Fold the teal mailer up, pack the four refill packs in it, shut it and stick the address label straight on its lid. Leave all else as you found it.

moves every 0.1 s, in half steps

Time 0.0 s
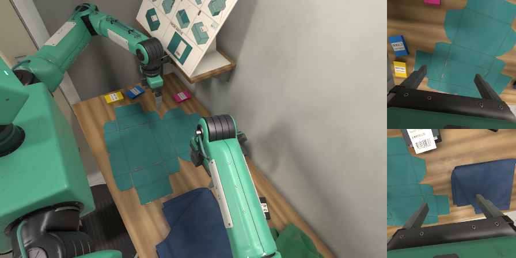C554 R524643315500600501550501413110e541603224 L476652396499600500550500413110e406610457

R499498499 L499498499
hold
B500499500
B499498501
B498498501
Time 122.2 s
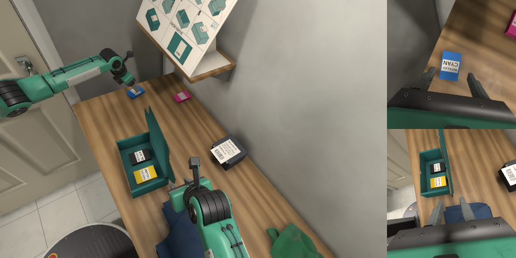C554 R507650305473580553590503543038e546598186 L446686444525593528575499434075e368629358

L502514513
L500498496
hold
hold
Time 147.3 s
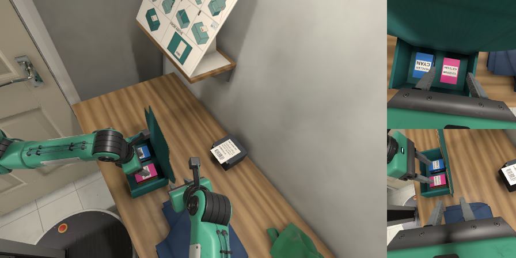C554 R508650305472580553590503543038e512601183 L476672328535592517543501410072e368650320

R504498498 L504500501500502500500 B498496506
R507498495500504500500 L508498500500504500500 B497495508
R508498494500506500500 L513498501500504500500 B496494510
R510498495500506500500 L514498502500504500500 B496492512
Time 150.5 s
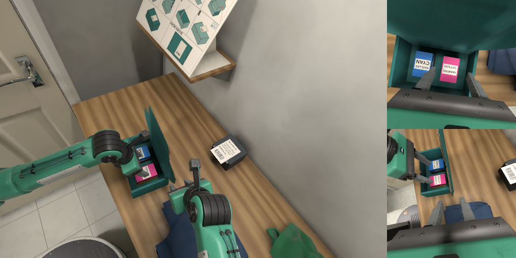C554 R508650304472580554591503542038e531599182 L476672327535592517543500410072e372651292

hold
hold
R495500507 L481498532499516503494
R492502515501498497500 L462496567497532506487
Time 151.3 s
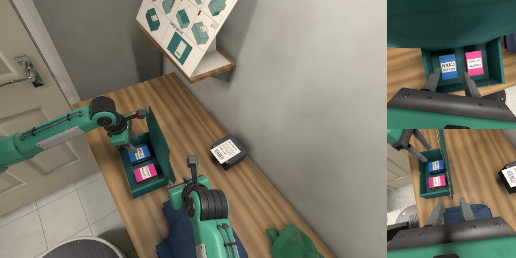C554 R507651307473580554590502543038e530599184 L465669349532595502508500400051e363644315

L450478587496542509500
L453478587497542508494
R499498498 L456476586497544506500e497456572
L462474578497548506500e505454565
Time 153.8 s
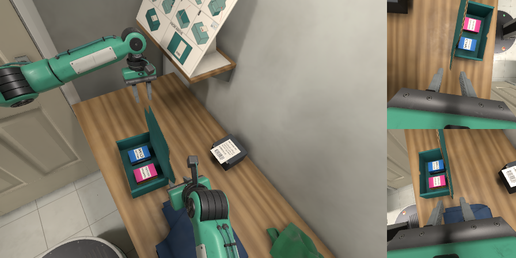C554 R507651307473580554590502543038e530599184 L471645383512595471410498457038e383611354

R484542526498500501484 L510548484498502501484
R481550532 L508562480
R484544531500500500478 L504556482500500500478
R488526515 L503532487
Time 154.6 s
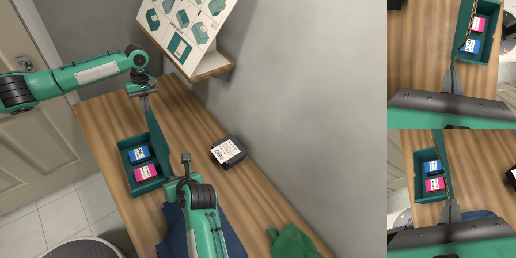C554 R503661314474580554592502540002e526605192 L473656379513595471411498454002e384615351

R478506498499544498500 L487508484503454501500
R471506497499554498500 L485508481503446501500
R470506500500556500500 L486508478500444500500
R472506503498554501500 L491506478500442500500
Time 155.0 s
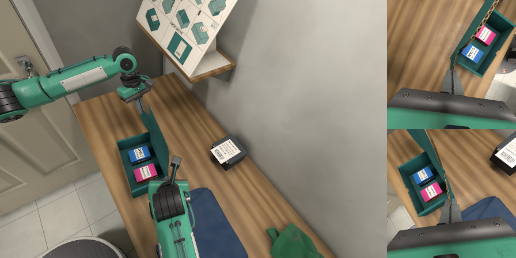C554 R499661312500580559600501499002e522612189 L469656377523595479436498423002e375621347

R474506507498554501500 L493506477501442502500
R475506508498554501500 L494506476501444502500
R474504511500554500500e450544542 L496506475500444500500
R475504513498554501500e449540549 L498506474500444500500
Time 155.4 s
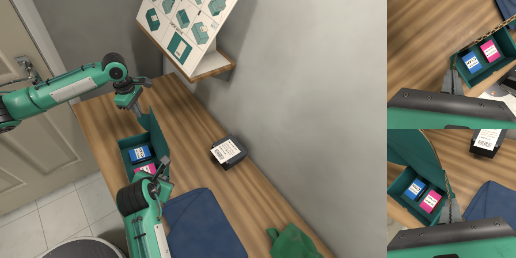C554 R494661314525581554590500457002e511623195 L467656373529595491475499403002e369628341

R478504514499554503500e444536554 L498506474501444502500
R479504516499552503500e442532557 L500506473501444502500
R481504515498552501500e440526563 L502506474500444500500
R481502516500554500500e439520565 L505506475500446500500
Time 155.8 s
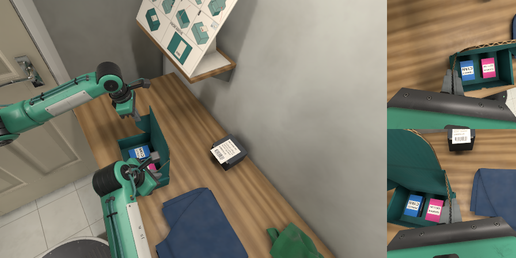C554 R490661317545581538565500424002e499630207 L467656368530595505518499402002e368634333

R484504517502552499500e438514563 L505506475501448497500e518528452
R481506512507544492500e443512552 L499510476503452489500
R478512505510534481500e452512534 L491516473510464479500
R473520496517520468500e465514511 L478524475516480465500
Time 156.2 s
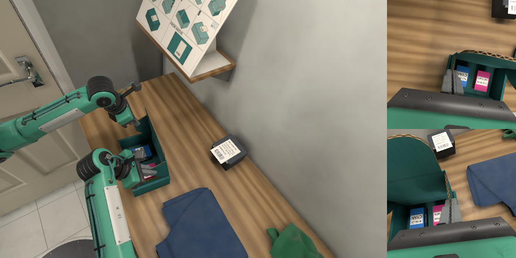C554 R486663319565572526538500407002e486633218 L466658364538590520548499412002e366641322

R469526489524506459500e477514494 L469530475520496456500
R470528486524498454500 L467534476524502454500
R476530488524498451500 L470538477524502451500
R478532491525498449500 L474540480524502451500
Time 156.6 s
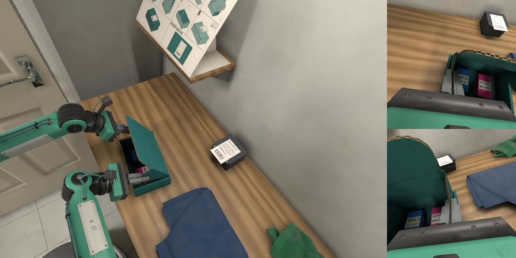C554 R481671316585539535536503407002e481637217 L459666360567566534548496413002e342646303

R478530493524496451500 L477538482523502454500
R485516497516496469500e481502512 L486522487516502474500
L495508491507502492500
hold
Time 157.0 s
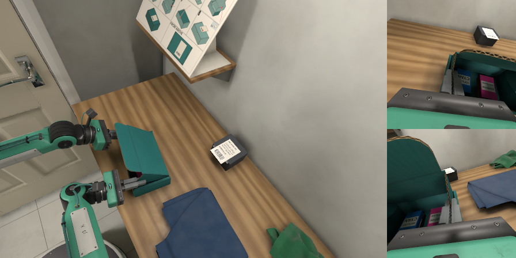C554 R479674315591520537537504407002e476638218 L456670359578549539548495412002e331645294

L503500494
hold
L503498492501500502520
hold
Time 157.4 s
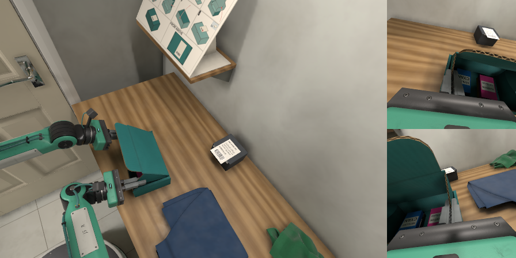C554 R479674316590521537537504407002e476638218 L456670359577550539548494412015e331645293

L503498494503502501500
hold
L494494497501502502503
L462476484503506505500
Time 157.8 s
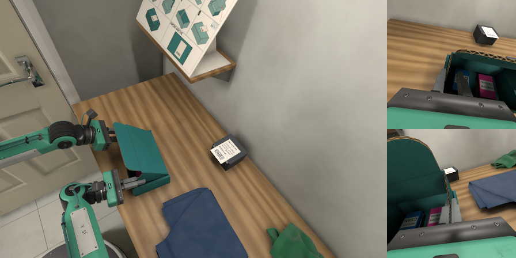C554 R478674316590520539539505408002e476638218 L455670358577550538546496412026e330645294

L430456473503512510509
R500498496501500497500 L419450479507524521500
L425456494512536532510
L445458503514542536500
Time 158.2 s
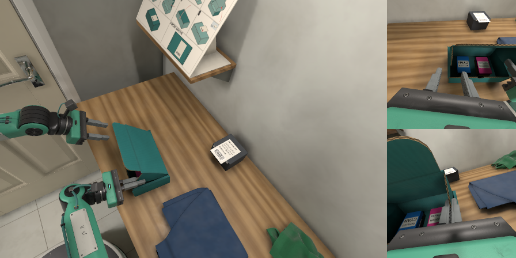C554 R478674316590520539539504408002e476638218 L438660355574562526527509404045e311631308

L468458508514544536509
L491454509516546535500e503406631
L507452510517544536508
L514450509517544536500
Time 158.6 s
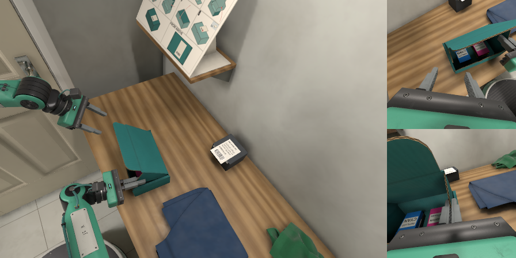C554 R479674316590520539539504408002e476638218 L437651357561578512489523403062e309611336

L514450509516544535508
L521454505517544532500
L533460494516544530503
L557472471512540528500
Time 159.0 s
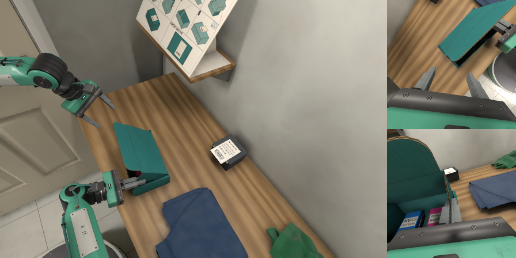C554 R478674316590520539539504408002e476638218 L443642357543590504451527417073e324604352

R501498497 L575486450510536524503
L586494440510536520500
L585496438509534518500
L583496439509534518500
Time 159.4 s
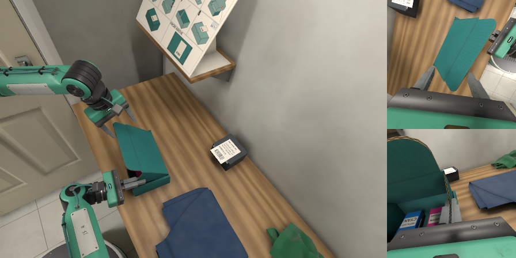C554 R479674316590520539539504408002e476638218 L462641345530596501427523436076e352612355

L583494439509534518504
L585494438510532515500
L578496442510530515500
L546498463506518511500
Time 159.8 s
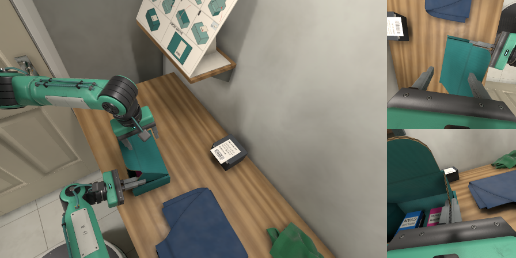C554 R479674316590520539539504408002e476638218 L479640332518598503411517457080e380613354

L514496488501506502500
hold
hold
hold
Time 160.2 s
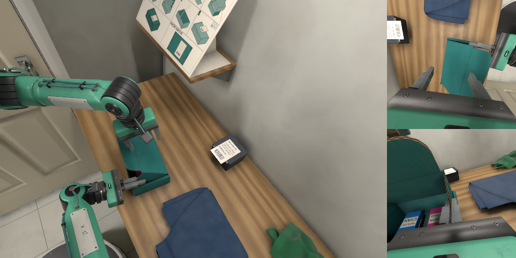C554 R479674316590520539539504408002e476638218 L479640332518598502411517458080e383613353

hold
L492508493
L481516490500500500496
L475520491
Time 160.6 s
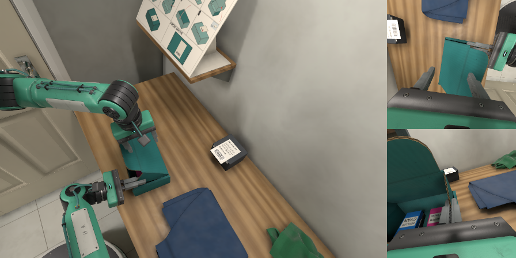C554 R479674316590520539539504408002e476638218 L477643331518598502411517458076e381614353

L477520490
L480520488
L481522490501500502500
L481528490
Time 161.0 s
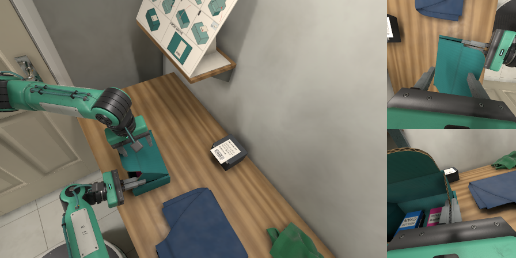C554 R479674316590519539539504408002e476638218 L473647329518598502411517458075e376616352

L481536490
L484542490
L489544492
L496542497502502499500
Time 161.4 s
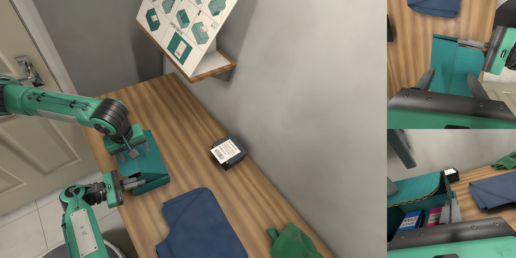C554 R478674316590518539539504408002e476638218 L470656328518598502411517458075e372618351

L505538502503502496500
L514532506503500494500
L522524507504500491500
L525514509505500488500
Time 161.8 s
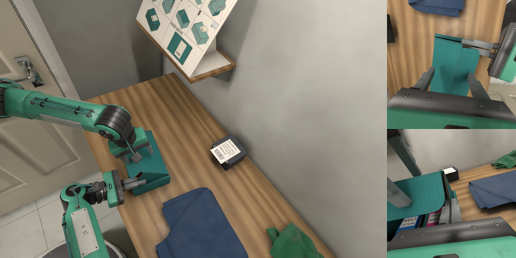C554 R479674316590520539539504408002e476638218 L474661330522597505412522459076e371619350

L525508509507500487500e502510490
L524500508507500487500
L519498506506500486474
L506500499506500486500
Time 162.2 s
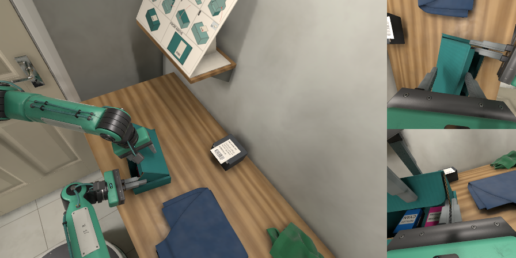C554 R479674316590520538538504407002e476638218 L478662332531595508414531460054e371621348

L492502493505500488460
L486504489504500491500
L486502491503500494500
L491502491
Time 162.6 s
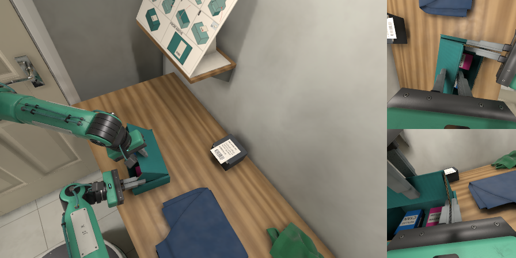C554 R478674316590520539539504408002e476638218 L475663331535593511416537461026e365622348

L499500494501500497500
hold
hold
R499498498502500499518
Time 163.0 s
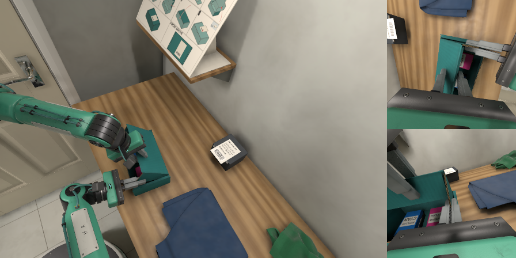C554 R479674316590520539539504408002e476638218 L475663330536593511416538461026e364622348

hold
hold
hold
R493496495
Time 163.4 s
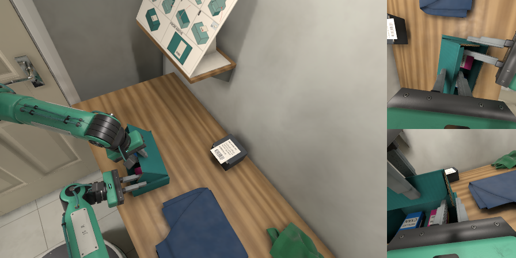C554 R479674316590519539539505408020e476638218 L475663330536593511416538461026e364622348

R458490479
R429482463 L498500496
R450484456 L491510496505500488500
R490490455 L485520492512500476500
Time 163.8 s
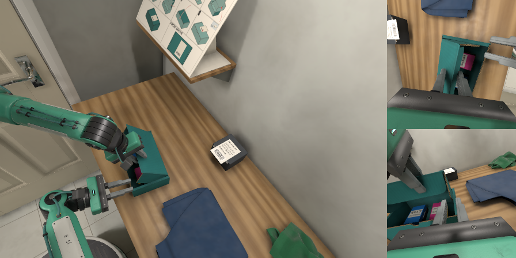C554 R468672308590519539539505408020e473640215 L474665330542590514419544462026e362622347

R511492456e508514455 L482526491514500470500
R515492459e498518445 L485526492514500470500
R514494457e497518445 L486528491514500470500
R514494457e505512453 L489530492514500470500
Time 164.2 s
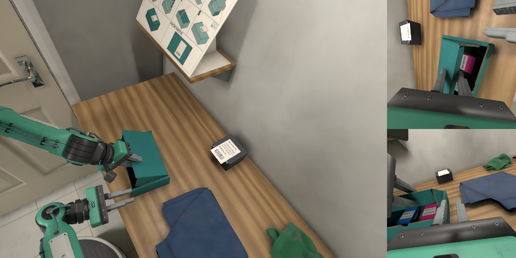C554 R471670299590519539539505408020e474644204 L471670328561576523431565467026e348625342

R512492458e505512453 L489532492515500472500
R511492460e498512452 L490530494512502476508
R508496476e495508469 L490520494502502495500
R504498491 L490510494493500517509
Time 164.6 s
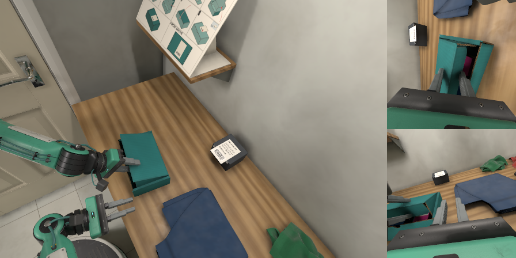C554 R473669293590519539539505408020e474646194 L468675327568568526438573471042e340628337

L491506496489498526500
L489506497486500530507
L488504495485500532500
L487502493484500535521
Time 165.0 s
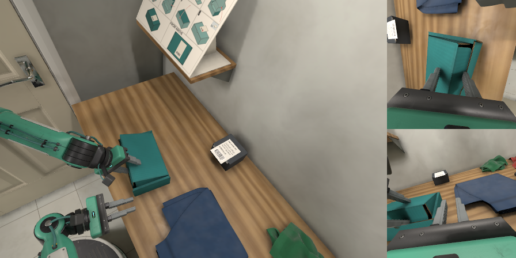C554 R474669293590519539539505408020e474646194 L466676326551584518424554464061e347625342

R498498496 L481502490484500538500
L478502489483498540509
L477502487480498544500
L483502489478500545503
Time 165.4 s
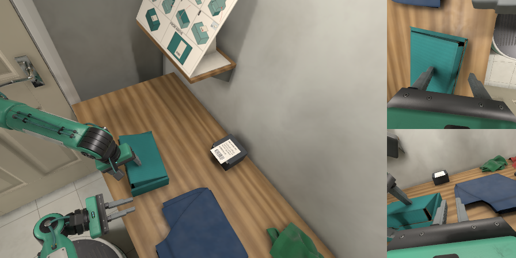C554 R473669293590519539539505408020e474646194 L462677324522597505412522459084e357624346

L486504491481500541500
L490508494484500535500
L495512494488500524500
L495516496492500515500
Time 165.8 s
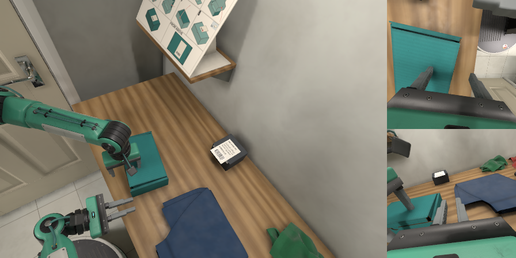C554 R474669293590519539539505408020e474646194 L460679324500600494409497458084e368623346

L498520496496498509500
L499520498497498506500
L499514498
L499506498501500502500
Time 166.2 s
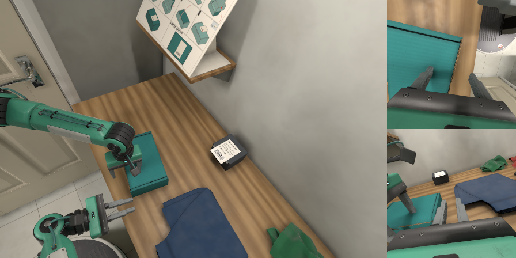C554 R473669293590519539539505408020e474646194 L460681324496600492410493458084e370624345

hold
hold
R515498515490490519503 L518462500503500494497
R529498530479480538505 L543424505511498486489
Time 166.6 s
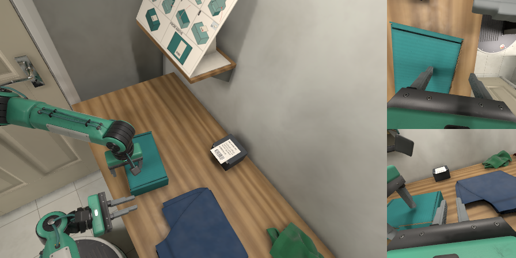C554 R475669296586530542543504410025e475646194 L463676324500600495410497457084e371623346

R533498533477476546500e554480490 L580430510519494472500
R530498532476474546503 L611458515526492459480
R530498532476474546500 L624472517530492453500
R528498533476474546500 L627476520531494450479
